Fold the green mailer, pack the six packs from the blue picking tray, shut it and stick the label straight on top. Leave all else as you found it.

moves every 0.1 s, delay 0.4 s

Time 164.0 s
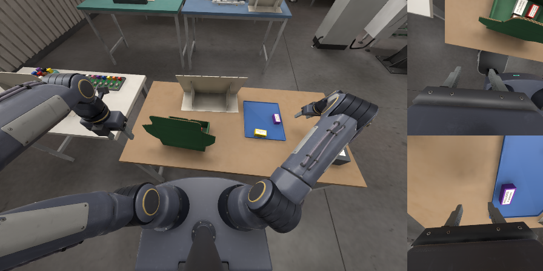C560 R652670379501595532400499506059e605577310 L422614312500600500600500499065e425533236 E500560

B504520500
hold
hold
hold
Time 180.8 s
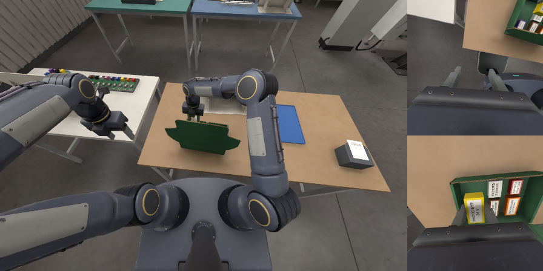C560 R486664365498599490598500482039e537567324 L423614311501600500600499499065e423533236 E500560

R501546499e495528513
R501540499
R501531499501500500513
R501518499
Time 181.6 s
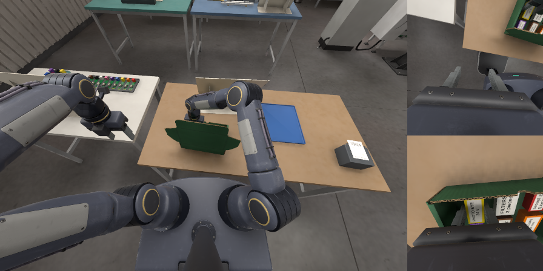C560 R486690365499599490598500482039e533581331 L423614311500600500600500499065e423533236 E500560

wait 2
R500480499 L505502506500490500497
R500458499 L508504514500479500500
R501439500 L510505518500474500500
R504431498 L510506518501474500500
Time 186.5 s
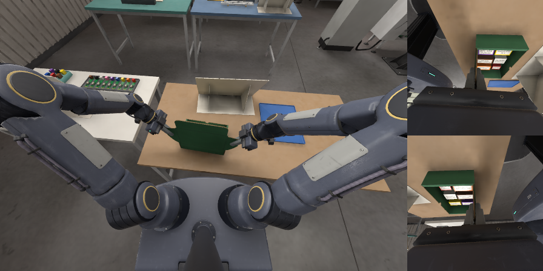C560 R535652324443582506493502400002e584538279 L460651338555582485529498596002e415545294 E500560

R494499508501458499500 L509500505501542501500
R493499507501457499500 L510500504501543501500
R492499506501460499500 L510500503501540501500
R492499504501467499518 L509500502501535501500
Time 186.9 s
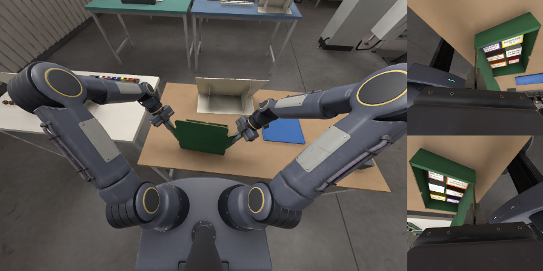C560 R534651327447582479539501408002e583542290 L462651340542582461570498572002e419551305 E500560

R497499500501492499500 L505500500501522500500
R504498497501519500520 L502500499501509500500
R512489498501534501500
R519478501501536501528 L501500499
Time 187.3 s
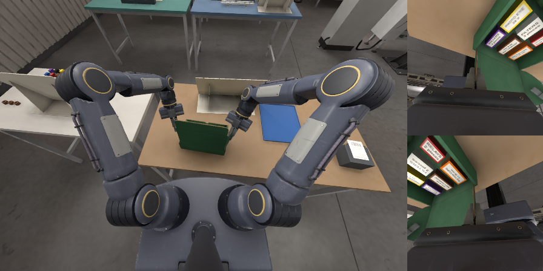C560 R532651330469583453584501445002e577549304 L466651342513583445598499521002e429557315 E500560

R527464504501532500500
R531461502500529502508
R525484490497531515500
R518513478495536530506
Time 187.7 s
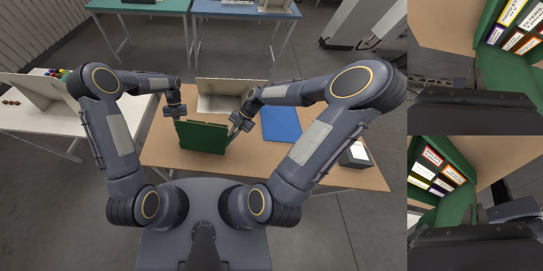C560 R534649330458583463568502426019e579547301 L467651342505583444600499508002e432558317 E500560

R515530473495539537500
R512529476496538536500
R496518486498526523500
R478506499
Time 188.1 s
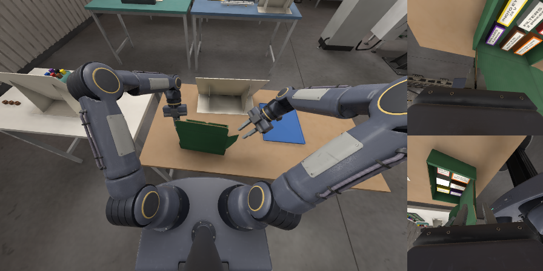C560 R545639328435575485527505404040e585539282 L467651343505583444600499508002e433559318 E500560

R471500504500501501500
R475499504500500500511
R481499505
R483499507500500500521
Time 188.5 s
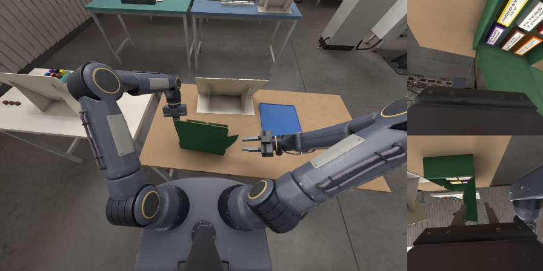C560 R545649321411542518482503402041e600550284 L467651343505583444600499508002e432559318 E500560

R482499508
R479499509500500500512
R476499510
R475499509500499500476
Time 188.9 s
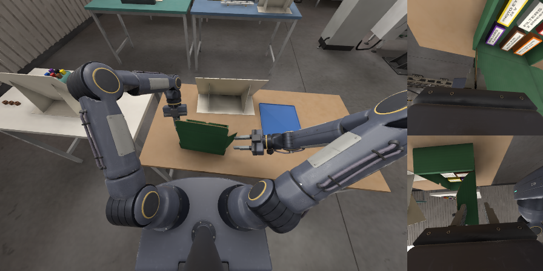C560 R536649324411542518482503402041e599551287 L467651343505583444600499508002e432559318 E500560

R475499507
R477499503501500500465
R479499498
R483499495500500500474
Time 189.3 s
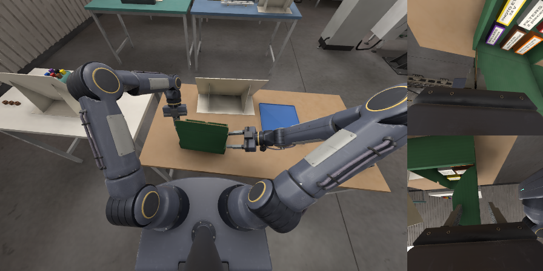C560 R528649328411542518482502402061e598552291 L467651343505583445600499508002e432559318 E500560

R489500493
R493500493
hold
L502500498500496500518
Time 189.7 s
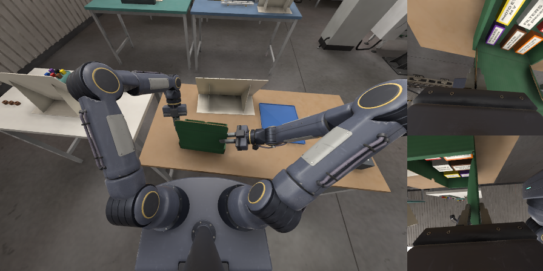C560 R520649329411542518482503402013e597554295 L466651343505583445600500508002e432559318 E500560

L499500498500484499500
L496498498500471499520
L491490501500463499500e474490481
L486478506500463499528
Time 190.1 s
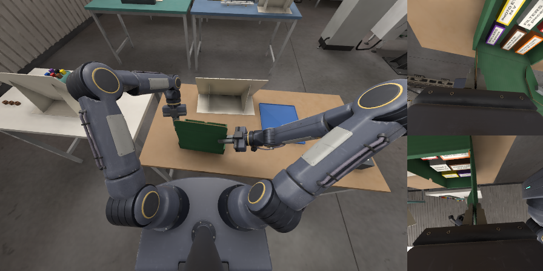C560 R518649327411542518481502402006e596554295 L466651343504583445600500507002e432559318 E500560

L476464512500467499500
L472460513499471497507
L473484500492469486500
L475513486485463474505
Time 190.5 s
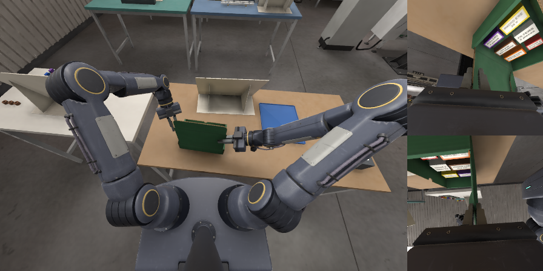C560 R518649327411542518481502402006e596554295 L463649343526583450590499545021e426556313 E500560

L476530480483460467500
L477530481483461468500
L485518488490475479500
L495506495496490492500
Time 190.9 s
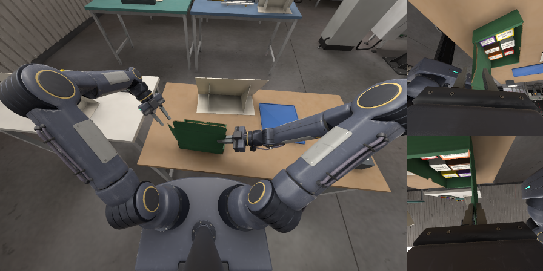C560 R517649327411542518482502402006e596554295 L453639346555575463560495580040e416551303 E500560

hold
hold
L510500492501499500500
L520500487501498500500
